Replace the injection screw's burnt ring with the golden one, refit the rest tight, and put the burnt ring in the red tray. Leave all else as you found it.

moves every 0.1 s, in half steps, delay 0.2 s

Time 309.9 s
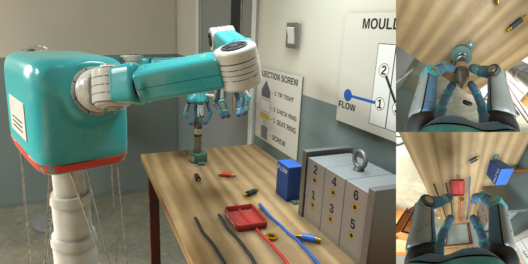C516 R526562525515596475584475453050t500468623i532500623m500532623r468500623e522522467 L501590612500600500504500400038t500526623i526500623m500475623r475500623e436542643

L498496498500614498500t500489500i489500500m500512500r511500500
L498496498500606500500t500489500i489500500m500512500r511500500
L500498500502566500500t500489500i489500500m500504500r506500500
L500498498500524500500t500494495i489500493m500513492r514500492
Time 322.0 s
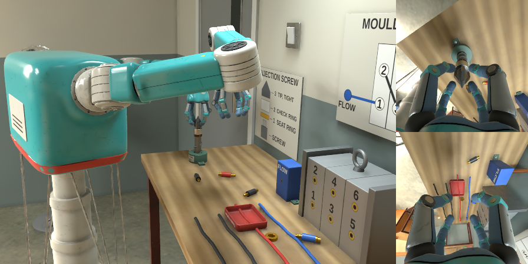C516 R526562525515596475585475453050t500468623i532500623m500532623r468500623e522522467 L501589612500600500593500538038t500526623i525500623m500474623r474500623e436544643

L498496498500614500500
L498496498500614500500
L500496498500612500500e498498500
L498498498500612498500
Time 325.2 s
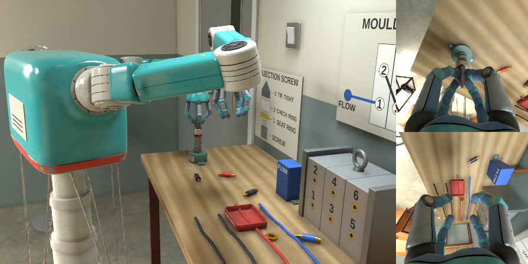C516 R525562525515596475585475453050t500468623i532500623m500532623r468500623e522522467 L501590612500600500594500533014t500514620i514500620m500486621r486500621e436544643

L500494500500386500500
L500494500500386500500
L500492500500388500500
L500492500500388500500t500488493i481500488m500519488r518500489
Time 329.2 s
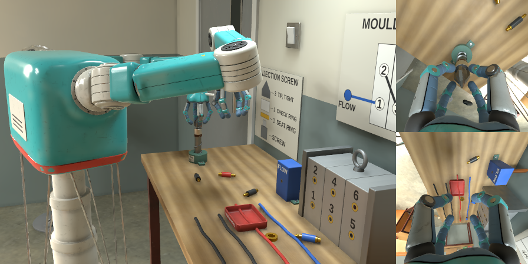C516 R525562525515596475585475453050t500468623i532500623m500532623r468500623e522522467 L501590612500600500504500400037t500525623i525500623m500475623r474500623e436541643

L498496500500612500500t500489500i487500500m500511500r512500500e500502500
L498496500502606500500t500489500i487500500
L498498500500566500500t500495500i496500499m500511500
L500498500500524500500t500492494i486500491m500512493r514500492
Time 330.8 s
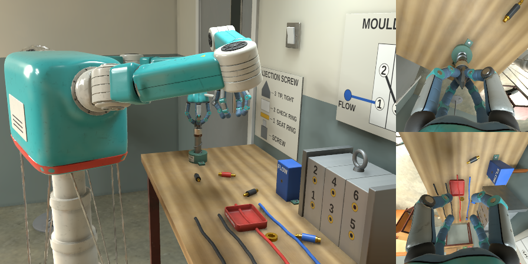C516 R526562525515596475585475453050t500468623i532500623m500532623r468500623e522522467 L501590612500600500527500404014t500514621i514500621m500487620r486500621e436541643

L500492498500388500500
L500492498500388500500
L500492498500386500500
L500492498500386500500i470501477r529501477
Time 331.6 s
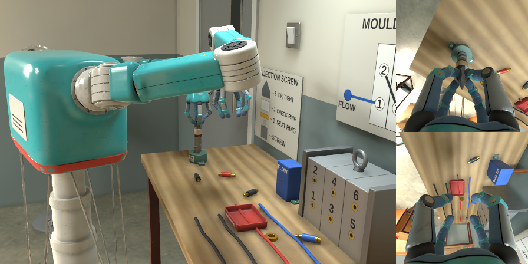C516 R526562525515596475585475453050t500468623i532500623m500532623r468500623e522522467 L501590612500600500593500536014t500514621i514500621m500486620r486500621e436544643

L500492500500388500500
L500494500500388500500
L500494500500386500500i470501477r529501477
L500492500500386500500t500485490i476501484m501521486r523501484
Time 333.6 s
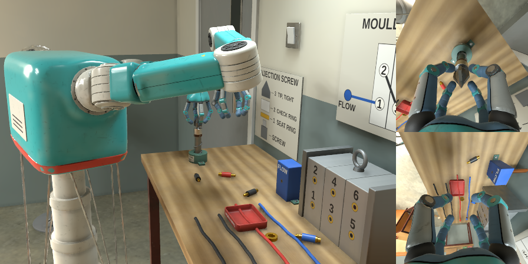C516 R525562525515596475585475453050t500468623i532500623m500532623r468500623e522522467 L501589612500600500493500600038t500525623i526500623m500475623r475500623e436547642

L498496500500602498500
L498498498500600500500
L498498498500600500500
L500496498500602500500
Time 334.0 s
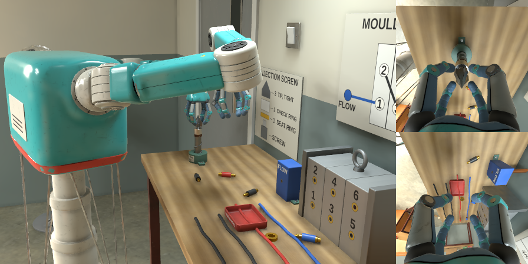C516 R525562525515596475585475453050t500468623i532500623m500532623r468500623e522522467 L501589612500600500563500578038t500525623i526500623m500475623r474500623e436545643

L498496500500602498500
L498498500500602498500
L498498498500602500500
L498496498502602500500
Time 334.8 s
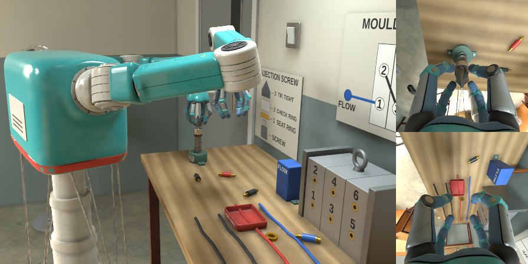C516 R525562525515596475584475453050t500468623i532500623m500532623r468500623e522522467 L501589612500600500582500442031t500522623i523500623m500478623r477500623e436542643

Lt500492495i489500494m500513493r513500493
Lt500485489i478500484m500524483r524500483
L498496500500500500500t500484488i477500482m500524481r524500482
Lt500487491i481500487m500520486r520500487
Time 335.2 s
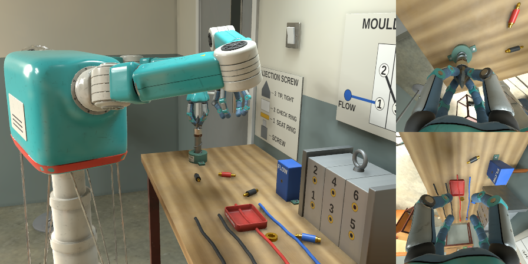C516 R526562525515596475585475453050t500468623i532500623m500532623r468500623e522522467 L501590612500600500563500423016t500515622i514500621m500486622r485500622e436542643

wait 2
Lt500487493
hold
L500488500
hold
Lt500485491i479500486m500522485r522500485
Lt500483489i476500483m500525482r525500482
Lt500481486i473500479m500528478r528500478
L500488500500488498500t500480486
L500488500500452498500t500481487
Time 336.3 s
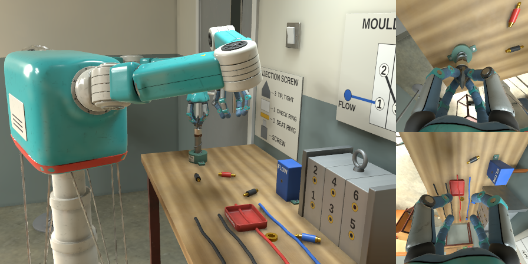C516 R526562525515596475585475453050t500468623i532500623m500532623r468500623e522522467 L501590612499600500563500423015t500514621i514500621m500486621r486500621e436542643

L500488500500418500500i473501479
L500486500500404500500
L500486500500400500500
L500486500500400500500
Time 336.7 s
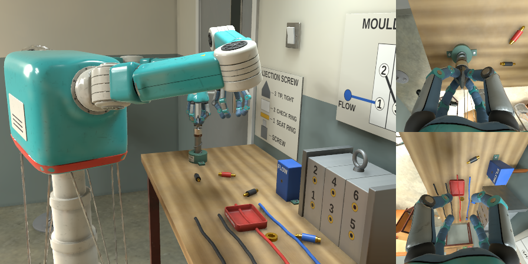C516 R526562525515596475585475453050t500468623i532500623m500532623r468500623e522522467 L501590612499600500593500462014t500514620i514500620m500486621r486500621e436543643

L500486500500400500500
L500486500502402500500
L500486500502402500500e502506496
L500484500500400498500
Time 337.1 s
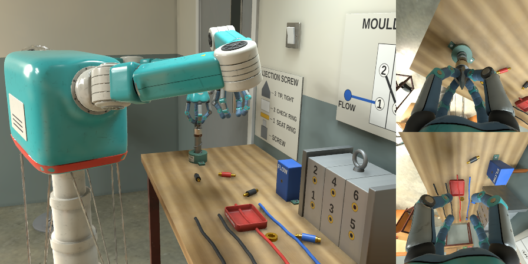C516 R526562525515596475585475453050t500468623i532500623m500532623r468500623e522522467 L501590612499600500594501533014t500514620i514500620m500486621r486500621e436543643

L500484500500400498500
L500484500500400500500
L500484500500400500500
L500484500500400500500
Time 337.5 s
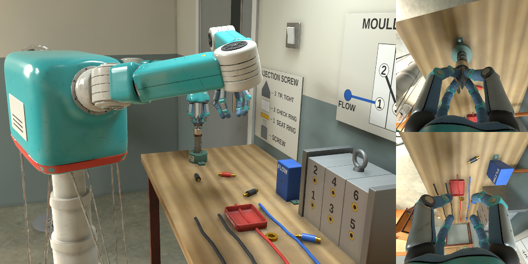C516 R526562525515596475585475453050t500468623i532500623m500532623r468500623e522522467 L501590612499600500549501587014t500514620i514500621m500486621r486500621e436545642

L500484500500412500500
L498494498500450500500
L498500498500484500500t500484489i476501482m500525481r525501482
Lt500482488i473501480m500528479r527501480
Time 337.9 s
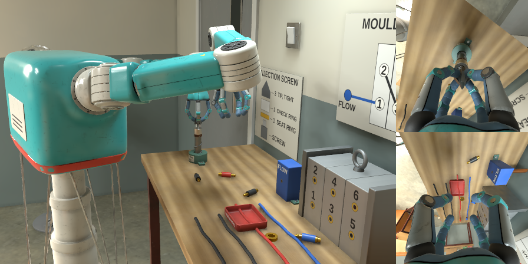C516 R525562525515596475584475453050t500468623i532500623m500532623r468500623e522522467 L501588612500600500493500600014t500514620i514500620m500486621r486500621e436545642

Lt500481487i473501479r528501479
L498496498i473501479r528501479
Li473501479r528501479
L498498498
L498500498
Li473501479r528501479
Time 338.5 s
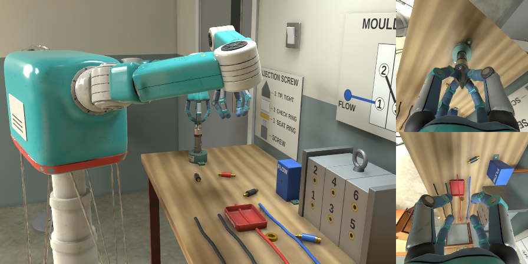C516 R526562525515596475585475453050t500468623i532500623m500532623r468500623e522522467 L501588612500600500492500600014t500514620i514500620m500486621r486500621e436546642

Li473501479r528501479
Li473501479r528501479
Li473501479r528501479
L498484498i473501479r528501479
L498464498i473501479r528501479
R493500515500494502500e503496514 L488460503499500492500i473501479r528501479
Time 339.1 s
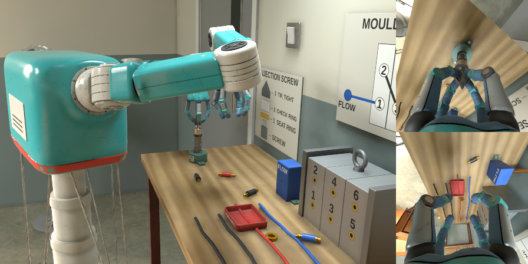C516 R526562525515596475585475453050t500468623i532500623m500532623r468500623e522522467 L501588612500600500492500600014t500514620i514500620m500486621r486500621e436545642

R487506539500488506500e507488536 L475468508497500484500i473502479r528502479
R479514568503482508500e508478554 L459480515494500476500i473502479r528502479
R474520588505476510500e505468572 L447486518492500471500i473502479r528502479
R471522596505472510500e504472582 L443494516491500465500i473502479r528502479
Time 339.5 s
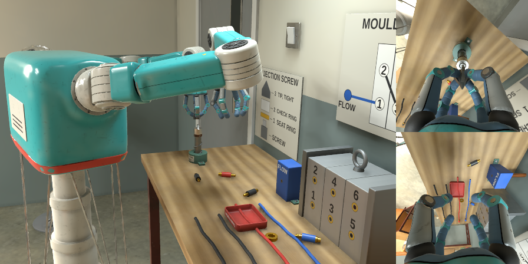C516 R524563530513596476588477458050t500468623i532500623m500532623r468500623e523519473 L498582613508600498492502600014t500514620i514500620m500486621r486500621e430545651

R469522601505470510500e504494588 L443500514491500463500i473502479r528502479e416550564
R469524601507468510500e504514588 L445508514491500465500i473502479r528502479
R469524601507470512500e500522588 L449518514491500465500i473502479r528502479
R469524601507470510500e494524589 L453528511491500465500i473502479r528502479
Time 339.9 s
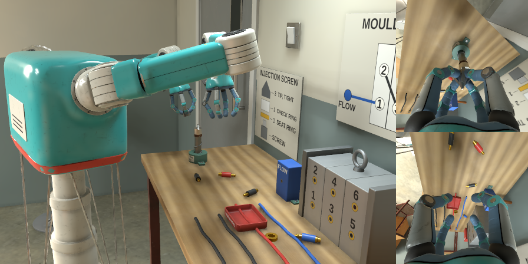C516 R518568552510598481596485477050t500468623i532500623m500532623r468500623e524517492 L487581617533594492494511599014t500514620i514500620m500486621r486500621e413555665

R469524601509470509500e488524589 L455536511489500465500i473502479r528502479
R469524601509470507500 L457540511489500465500i473502479r528502479
R471522600509470507500 L457542511491500463500i473502479r528502479
R469524601509468507500 L459544511491500465500i473502479r528502479
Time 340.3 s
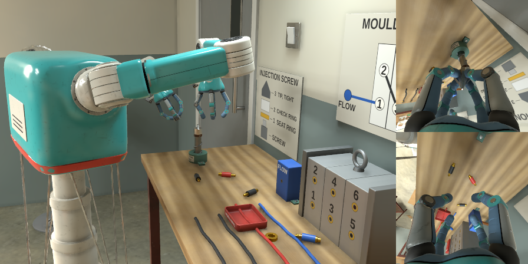C516 R512574574506599488600494499050t500468623i532500623m500532623r468500623e522522511 L478588620557581486498519598014t500514620i514500620m500486621r486500621e391568672

R469524601509468507500 L463542511492500467500t500485491i477502484m500524484r524502484
R471522596508470505500 L471532508494500472500t500488493i482502488m500519488r519502488
R473520594508472505500 L478522504497500480500i482502488r519502488
R477516576508478503500 L488512501499500490500i481502488r519502488
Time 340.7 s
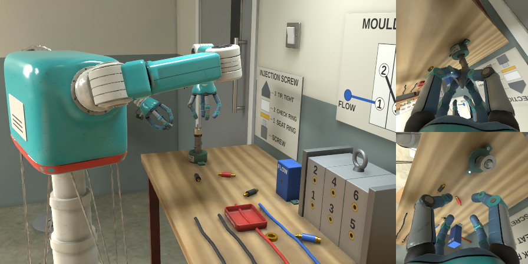C516 R505580596502600495598499522050t500468623i532500623m500532623r468500623e515528530 L470598622575563481503525597014t500514620i514500620m500486621r486500621e368580670

R484512551506484502500 L494502500500500496500i481502488r519502488
R492504527504490500500 Li481502488r519502488
Li481502488r519503488
Li481503488r519503488
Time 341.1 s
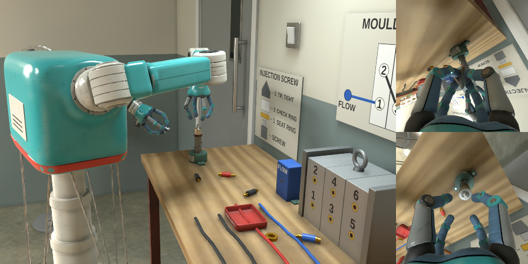C516 R501584611500600499593500536050t500468623i532500623m500532623r468500623e508531539 L468600623580557480505526596015t500514621i514500620m500486621r486500621e364582669

Li481503488r519503488
Li481503488r519503488
Li481503488r519503488
R498502500t500502500i499500500m500499500r501500500 Li481503488r519503488
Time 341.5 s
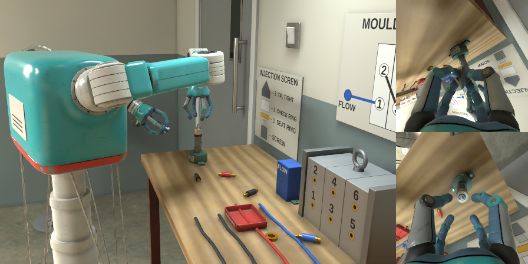C516 R501584612500600500593500537050t500468623i532500623m500532623r468500623e508531539 L468600623579557480505526596015t500514621i514500620m500486621r486500621e364582669

R496518500t500504499i494500498m500494498r506500498 Li481503488r519503488
R494532500t500503500i497500500m500497500r503500500e498512504 Li481503488r519503488
R494540500t500504499i494500499m500494499r506500499 Li481503488r519503488
R496538500t500500501i501500501m500501501r499500501 Li481503488r519503488
R498534500i500500501m500501501r499500501 Li481503488r519503488
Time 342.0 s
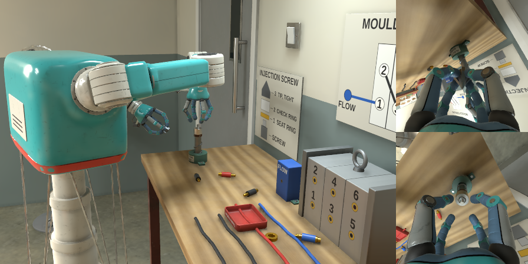C516 R501589612500600500593500537043t500471623i528500623m500528623r472500623e508533540 L468600623579558480505526596015t500514621i514500620m500486621r486500621e364581668

R498522500t500499501 Li481503488r519503488
R498510498 Li481503488r519503488
Li481503488r519503488
Li481503488r519503488
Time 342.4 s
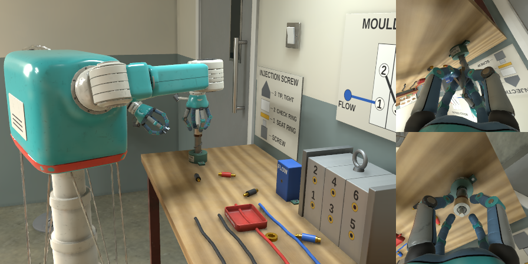C516 R500596612500600500593500537044t500471624i528500624m500529623r471500623e507537540 L468600623579558480505526596015t500514621i514500620m500486621r486500621e364581668

Rt500507500i493500500m500493500r507500500 Li481503488r519503488
Rt500507499i495500499m500494499r506500499 Li481503488r519503488
Rt500506498i491500497m500491497r509500497 Li481503488r519503488
Rt500505500i495500500m500495500r505500500 Li481503488r519503488
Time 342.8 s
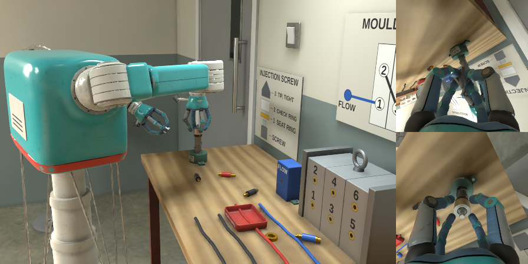C516 R500596612500600500593500537035t500476623i524500624m500525624r475500624e507537540 L468600623579558480505526596015t500514621i514500620m500486621r486500621e364581668

Rm500496500r504500500 Li481503488r519503488
Rt500499500i501500500m500501500r499500500 Li481503488r519503488
Rt500503498i493500497m500493497r506500497 Li481503488r519503488
Rt500508496i487500494m500487494r513500494 Li481503488r519503488
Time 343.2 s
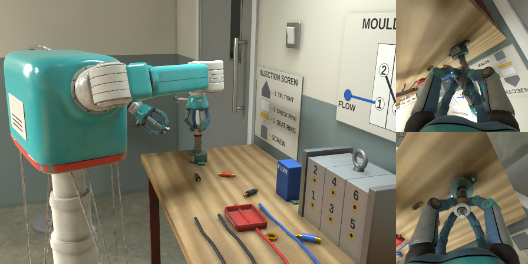C516 R500596612500600500593500537029t500479624i521500624m500522623r478500623e507537540 L468600623579558480505526596015t500514621i514500620m500486621r486500621e364581668

Rt500510495i485500493m500485493r516500493 Li481503488r519503488
Li481503488r519503488
Rr514500494 Li481503488r519503488
Li481503488r519503488
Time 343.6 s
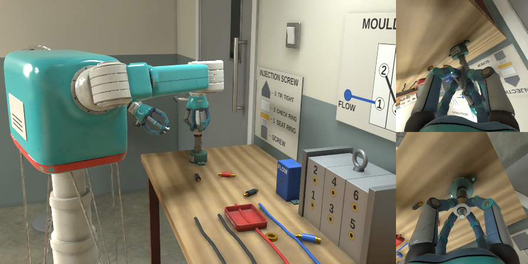C516 R500596612500600500593500537026t500480622i519500622m500520622r480500622e507537540 L468600623579558480505526596015t500514621i514500620m500486621r486500621e364581668

Li481503488r519503488
R498490498 Li481503488r519503488
R498470500 Li481503488r519503488
R498450498 Li481503488r519503488
R500436494 Li481503488r519503488
R501436484 Li481503488m501519488r519504488
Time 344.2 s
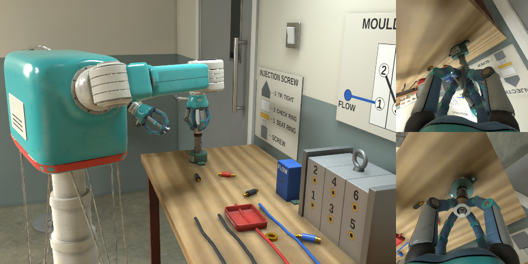C516 R500593612500600500593500537026t500480622i519500622m500520622r480500622e508534540 L468600623579558480505526596015t500514621i514500620m500486621r486500621e364581668

R505454462 Li481504488m501519488r519504488
R509476437e540482443 Li481504488m501519488r519504488
R514496415500500502500e549490426 Li481504488m501519488r519504488
R516514411500498502500 Li481504488m501519488r519504488e500494504
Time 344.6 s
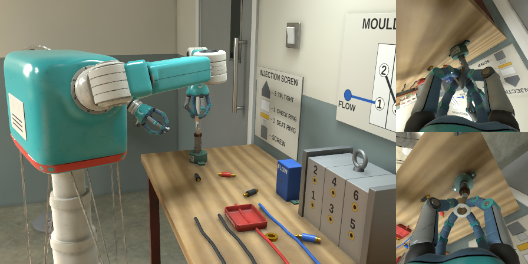C516 R501582606500600500593500537026t500480622i519500622m500520622r480500622e513529533 L468600623579557480505526596015t500514621i514500620m500486621r486500621e364582669

R511542427500494500500 Li481504488m501519488r519504488
R506568451498492500500 Li481504488m501519488r519504488
R502588476498490500500 Li481504488m501519488r519504488
R501596492500488500500 Li481504488m501519488r519504488
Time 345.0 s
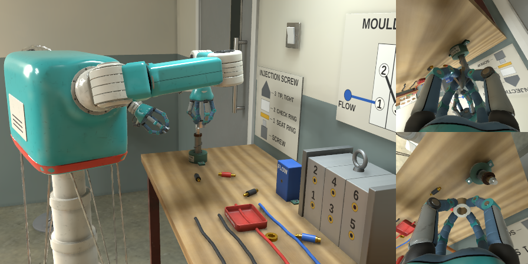C516 R504588590500600500592500540026t500480622i519500622m500520622r480500622e521533519 L468600623579558481505526596015t500514621i514500620m500486621r486500621e364581669

R500596498500488500500 Li481504488m501519488r519504488
R500588498500490500500 Li481504488m501519488r519504488
R498570500500492500500 Li481504488m501519488r519504488
R498550500500494500500 Li481504488m501519488r519504488
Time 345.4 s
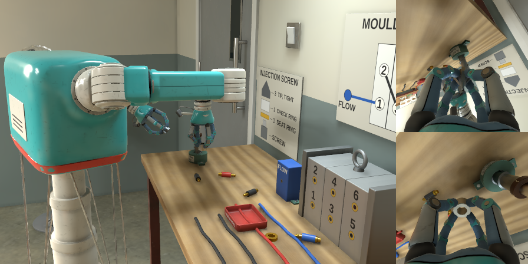C516 R505609588500600500588500547026t500480622i519500622m500520622r480500622e520545518 L468600623579558480505526596015t500514621i514500620m500486621r486500621e364581669

R498536500 Li481504488m501519488r519504488
R500528498 Li481504488m501519488r519504488
R500524498 Li481504488m501519488r519504488
R498520498 Li481504488m501519488r519504488
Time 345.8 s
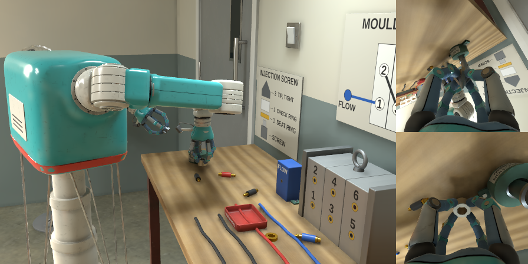C516 R504620588499600499587501550026t500480622i519500622m500520622r480500622e519550519 L468600623579558480505526596015t500514621i514500620m500486621r486500621e364581669

Li481504488m501519488r519504488
Li481504488m501519488r519504488
Lt500487492i481504488m501519488r519504488
R500502498 Li481504488m501519488r519504488
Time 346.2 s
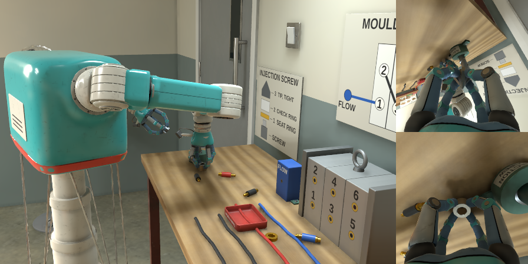C516 R504624588500600500587500550026t500480622i519500622m500520622r480500622e519552519 L468600623579557480505526596015t500514620i514500620m500486621r486500621e364581669

Rt500505498i491500496m500491497r509500496 Li481504488m501519488r519504488
Rt500501499i498500499m500498499r502500499 Li481504488m501519488r519504488
Rt500499500i501500500m500501500r499500500 Li481504488m501519488r519504488
Rt500498500i502500500m500502500r498500500 Li481504488m501519488r519504488
Rt500497500i503500500m500503500r497500500 Li481504488m501519488r519504488
Li481504488m501519488r519504488
Ri503500500 Li481504488m501519488r519504488
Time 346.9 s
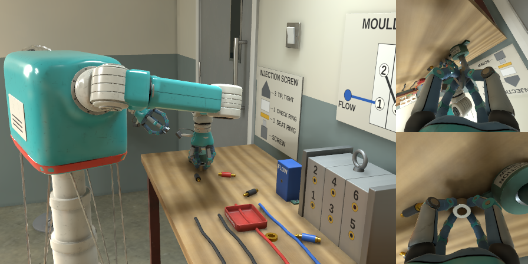C516 R504624588500600500587501550030t500478622i521500622m500522622r478500622e519552519 L468600623579558480505526596015t500514620i514500620m500486621r486500621e364581669

Rt500498501i503500501m500502501r498500501 Li481504488m501519488r519504488
R498490500t500496501i505500501m500504501r496500501 Li481504488m501519488r519504488
R498472500t500496501m500504501 Li481504488m501519488r519504488
R500448500r497500500e508466495 Li481504488m501519488r519504488
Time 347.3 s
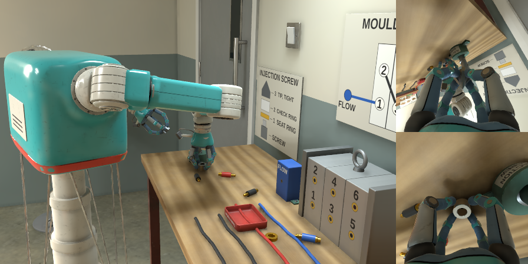C516 R504624588500600500587501550037t500475623i525500623m500525623r475500623e519552519 L468600623579558480505526596015t500514620i514500620m500486621r486500621e364581669

R500424500t500498500m500502500 Li481504488m501519488r519504488
R498408500500502500500i501500500 Li481504487m501519488r519504488
R496400502500508500500m500501500 Li481504487m501519488r519504488
R497400508500512500500 Li481504488m501519488r519504488
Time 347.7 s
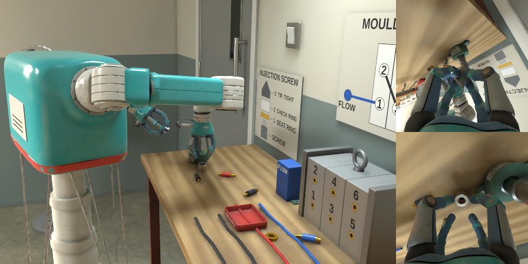C516 R504609588500600500587500549043t500472623i528500623m500528623r472500623e520543519 L468600623579558480505526596015t500514620i514500620m500486621r486500621e364581669

R495402516500516500500 Li481504488m501519488r519504488
R492412531500516500500 Li481504488m501519488r519504488
R488432553500512500500e476462552 Li481504488m501519488r519504488
R485456573500508500500e461476569 Li481504488m501519488r519504488
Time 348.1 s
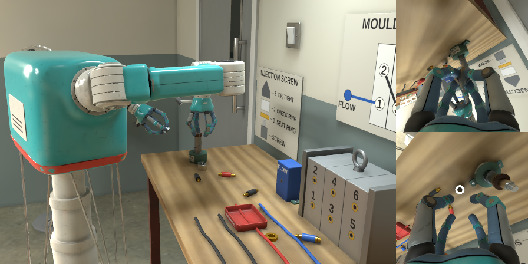C516 R504589592500600500592500540043t500471623i528500623m500528623r472500623e519533521 L468600623579558480505526596015t500514620i514500620m500486621r486500621e364581669

R484482581e453490574 Li481504488m501519488r519505488
R485504573 Li481504488m501519488r519505488
R492526551 Li481504488m501519488r519505488
R494546527502500498500t500501500i498500500m500499500r501500500 Li481505488m501519488r519505488
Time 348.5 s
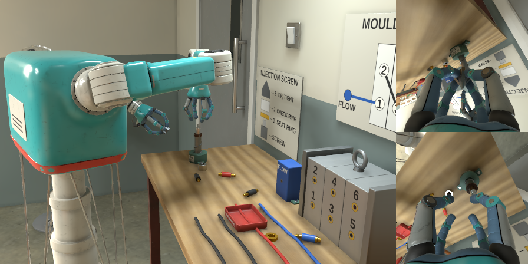C516 R501585608499600499593501537043t500471623i528500623m500528623r472500623e510530536 L468600623579558480505526596015t500514620i514500620m500486621r486500621e364581669

R497558510t500504499i493500498m500493498r506500498 Li481505488m501519488r519505488
R498556502t500501500i499500500m500499500r501500500 Li481505488m501518488r519505488
R500544500 Li481505488m501518488r519505488
R500530498 Li481505488m501519488r519505488
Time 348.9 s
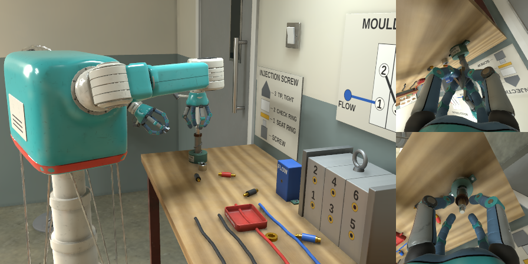C516 R500596612500600500593500537038t500474622i525500622m500525622r475500622e507537540 L468600623579558480505526596015t500514620i514500620m500486621r486500621e364581669

R500514498 Li481505488m501518489r519505488
R498502498 Li481505488m501518489r519505488
Li481505488m501518489r519505488
Rt500505500i494500500m500495500r505500500 Li481505488m501518489r519505488
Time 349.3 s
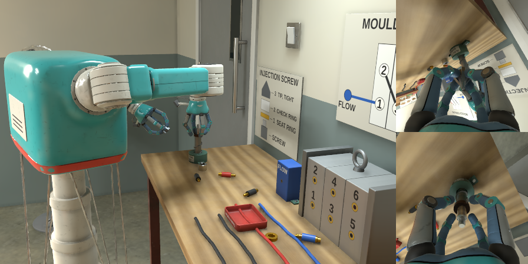C516 R500601612500600500593500537040t500473623i527500623m500527623r473500623e507540540 L468600623579558480505526596015t500514620i514500620m500486620r486500621e364581669

Rt500507500m500494500r506500500 Li481505488m501518489r519505488
Rt500504499i494500498m500494498r506500498 Li481505488m501518489r519505488
Rt500503500i496500500m500496500r503500500 Li481505488m501518489r519505488
Rt500504500i496500500m500496500r504500500 Li481505488m501518489r519505488
Rt500503501i497500501m500502501r498500501 Li481505488m501518489r519505488
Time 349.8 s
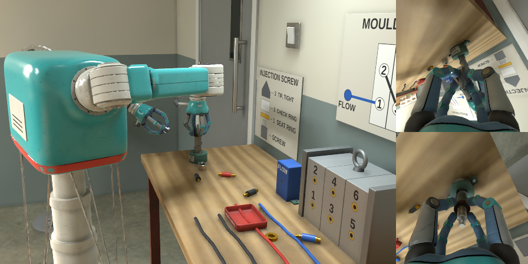C516 R500601612500600500593500537029t500478622i521500622m500522622r478500622e508540540 L468600623579558480505526596015t500514620i514500620m500486620r486500621e364581669

Rt500500499i499500500m500499500r501500500 Li481505488m501518489r519505488
Rt500504498i493500497m500491497r508500497 Li481505488m501518489r519505488
Rt500508495i487500493m500485493r515500493 Li481505488m501518489r519505488
Rt500507497i489500495m500489495r512500495 Lt500486492i481505488m501518489r519505488
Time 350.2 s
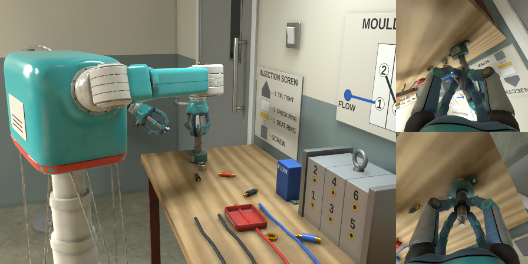C516 R500600612500600500593500537027t500480623i520500623m500521623r479500623e508540540 L468600623579558480505526596015t500514620i514500620m500486620r486500621e364581669

Li481505488m501518489r519505488
Li481505488m501518489r519505488
Ri489500495 Li481505488m501518489r519505488
Rt500507497m500489495r511500495 Li481505488m501518489r519505488
Rr512500495 Li481505488m501518489r519505488
R498490500i488500494 Li481505488m501518489r519505488
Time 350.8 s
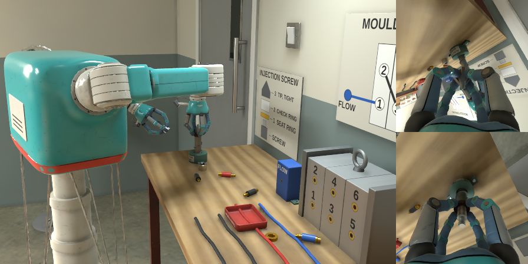C516 R500601612500600500593500537025t500481622i519500622m500520622r480500622e508540540 L468600623579558480505526596015t500514620i514500620m500486620r486500621e364581669

R498470498m500488495r513500494 Li481505488m501518489r519505488
R498446498t500508497i487500494 Li481505488m501518489r519505488
R498432498t500505498i490500496r509500496 Li481505488m501518489r519505488
R502432494502502498500t500501500i496500499m500495498r504500499e507456489 Li481505488m501518489r519505488
